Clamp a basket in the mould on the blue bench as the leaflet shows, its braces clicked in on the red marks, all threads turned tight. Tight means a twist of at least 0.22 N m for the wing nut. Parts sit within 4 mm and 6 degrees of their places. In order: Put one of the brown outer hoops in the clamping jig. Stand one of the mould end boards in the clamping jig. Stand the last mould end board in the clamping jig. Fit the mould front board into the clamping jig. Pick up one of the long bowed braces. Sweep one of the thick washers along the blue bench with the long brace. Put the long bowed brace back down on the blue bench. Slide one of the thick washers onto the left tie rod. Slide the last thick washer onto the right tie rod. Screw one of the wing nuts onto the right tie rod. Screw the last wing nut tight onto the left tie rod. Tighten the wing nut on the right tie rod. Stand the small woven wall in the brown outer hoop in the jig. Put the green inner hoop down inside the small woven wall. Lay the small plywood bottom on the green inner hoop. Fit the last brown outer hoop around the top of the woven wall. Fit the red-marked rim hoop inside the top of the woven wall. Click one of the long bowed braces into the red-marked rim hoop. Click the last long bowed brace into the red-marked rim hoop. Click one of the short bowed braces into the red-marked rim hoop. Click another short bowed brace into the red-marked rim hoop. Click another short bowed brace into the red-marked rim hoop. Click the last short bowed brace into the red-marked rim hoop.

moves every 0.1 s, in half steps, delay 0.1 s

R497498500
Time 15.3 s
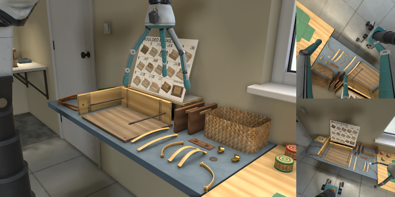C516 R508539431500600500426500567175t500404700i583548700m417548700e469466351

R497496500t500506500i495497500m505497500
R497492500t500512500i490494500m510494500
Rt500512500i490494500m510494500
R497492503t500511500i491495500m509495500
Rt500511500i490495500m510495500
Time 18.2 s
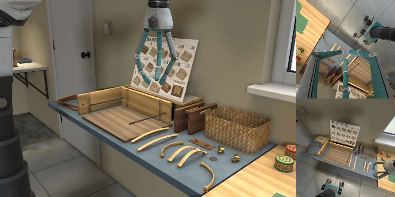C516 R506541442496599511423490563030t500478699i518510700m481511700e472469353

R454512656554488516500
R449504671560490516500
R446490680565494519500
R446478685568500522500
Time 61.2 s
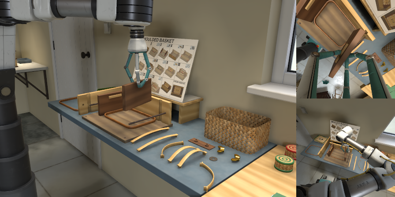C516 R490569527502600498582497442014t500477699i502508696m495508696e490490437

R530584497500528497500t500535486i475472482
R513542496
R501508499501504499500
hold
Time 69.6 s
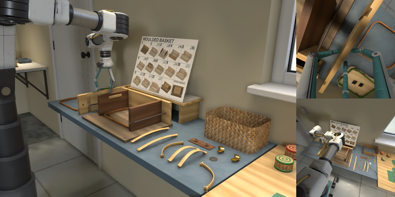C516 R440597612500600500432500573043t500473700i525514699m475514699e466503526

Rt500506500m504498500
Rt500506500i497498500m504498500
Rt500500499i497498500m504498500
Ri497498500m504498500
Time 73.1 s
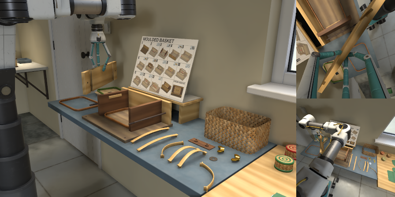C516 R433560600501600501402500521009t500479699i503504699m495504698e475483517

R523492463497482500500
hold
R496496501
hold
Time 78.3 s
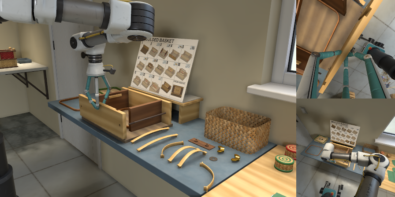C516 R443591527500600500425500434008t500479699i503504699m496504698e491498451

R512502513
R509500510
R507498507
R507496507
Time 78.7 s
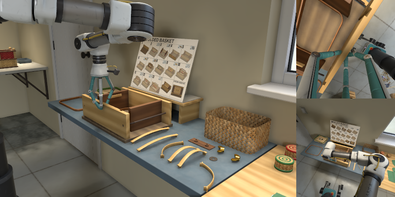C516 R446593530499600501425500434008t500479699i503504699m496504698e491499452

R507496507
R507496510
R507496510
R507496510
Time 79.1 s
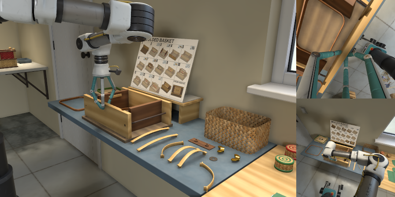C516 R448593531499600501425500434008t500479699i503504699m496504698e491499452

R505494506
hold
hold
R497496500
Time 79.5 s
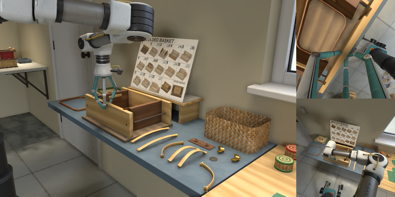C516 R450593533499600501425500434008t500479699i503504699m496504698e490499453

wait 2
R505496506503500497500
R513494515
R519494518503500497500
R517494519
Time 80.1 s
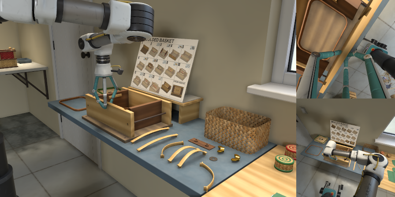C516 R450593533500600501425501434008t500479699i503504699m496504698e490499453

R515494516
R512494513
R511496512
R511496512500500500500
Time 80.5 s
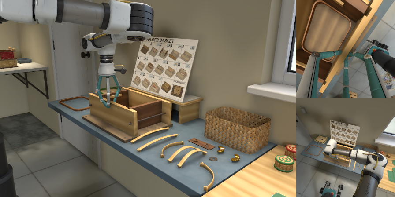C516 R454593537500600502425501434008t500479699i503504699m496504698e490499454

R508496509
R505496506499500501500
hold
hold
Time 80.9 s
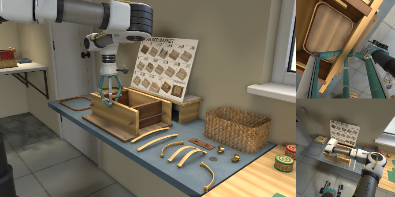C516 R455593538499600501425500434008t500479699i503504699m496504698e490499454

hold
R500496503t500516495i483484490m517489491
Rt500505498i494494497m506496497
Rt500499500i501500500m499500500
Rt500499500i501500500m499500500
Rt500498500i501500500m498500500
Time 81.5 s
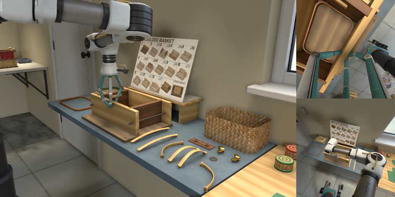C516 R456593538499600501425500434011t500478698i504506699m495506698e490499455

R500498500500500500500t500497500i502499500
Rt500494500i506501499m493502500
Rt500489500i519507499m481508500
Rt500490501i524509499m477509501
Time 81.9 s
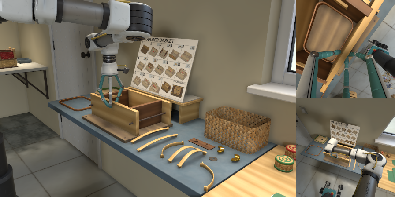C516 R456593538499600501425500434018t500475699i507508699m492508698e490499455

Rt500495501m485506501
Rt500500501i505502501m497501501
Rt500503500i498499501
Rt500504500i496498501
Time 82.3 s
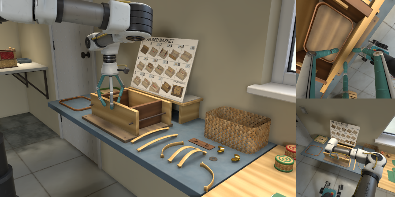C516 R456593539499600501425500434054t500466700i530516699m472516699e490499455

Rt500504500
Ri499500500m501500500
hold
hold
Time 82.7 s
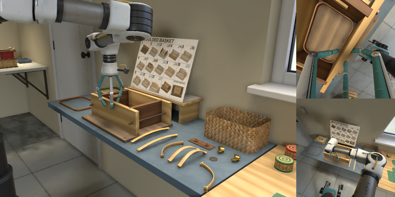C516 R456593538499600501425500434046t500471700i526515700m474515700e490499454

R497468500t500505500i495498500m504497500
R500438497
R517418482t500505500i496497500m504497500e517452471
R536420462t500505499i495496499m506497499
R565436444t500514496i484490494m517491494
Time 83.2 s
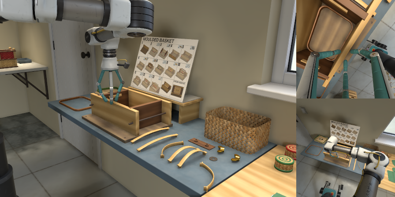C516 R457585538499600501425500434036t500476700i521513700m478512700e491495453

R584456432500504500500t500500501i499500500m501500500
R596476424499522501500t500496502i504503502
R602486422497544500500t500492502m491505503e521488403
R601498420497568500500t500498500e515494409
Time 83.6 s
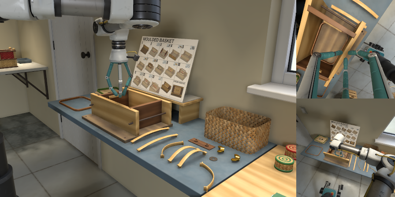C516 R470577527499600502423500436026t500479700i516510699m484510699e496489439

R598508420497584497500e511502410
R595522420497594497500e506510414
R592534420497600497500e503514419
R588550424497602497500e500520431
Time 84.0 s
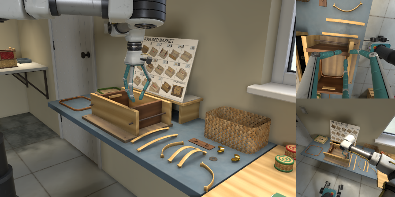C516 R488578514500600501403500476032t500477700i519511700m480511699e498489423

R578566428497600497500e498526440
R569582436497596497500e495534453
R558596445499592496500e495538467
R546608456499586496500
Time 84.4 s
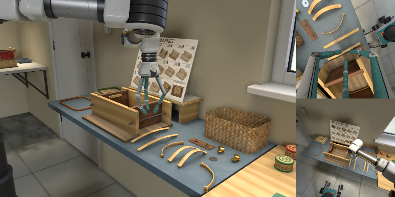C516 R502588501501600499406501535032t500477700i519511700m480511699e498493413

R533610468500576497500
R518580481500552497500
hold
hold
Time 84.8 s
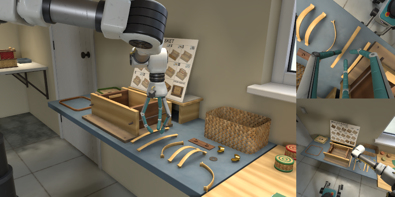C516 R509606495501600498431502573032t500477700i519511700m480511699e497500411

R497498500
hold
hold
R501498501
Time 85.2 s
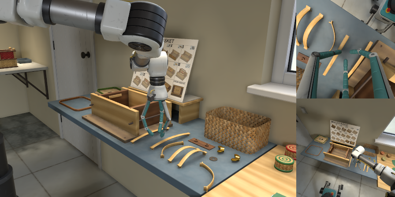C516 R510608494502600498434503575032t500477700i519511700m480511699e497501411

R528496507500502500500
R555496513501504499500
R552496513
hold
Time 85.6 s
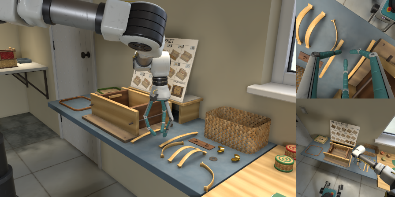C516 R514608495502600498435503576032t500477700i519511700m480511699e497501412

hold
R497496500500500500500
R497496500
hold
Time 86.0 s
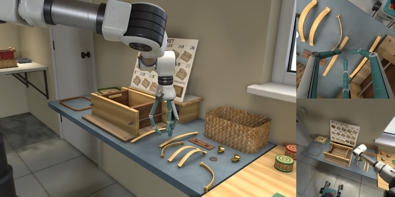C516 R518608496502600499435502576032t500477700i519511700m480511699e497502413

hold
R524496508500502500500
R553496517
R575498524500504500500
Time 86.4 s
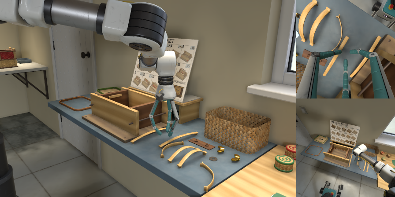C516 R518608496502600498435502576032t500477700i519511700m480511699e497502414

R575498524500504500500e500500554
R550496517e499498538
R525494510e500498524
Re500502508
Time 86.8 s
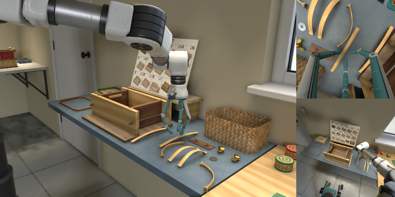C516 R531608500501600498437502578032t500477700i519511700m480511699e497502422

R499498499
hold
hold
hold
R496518498499500499500
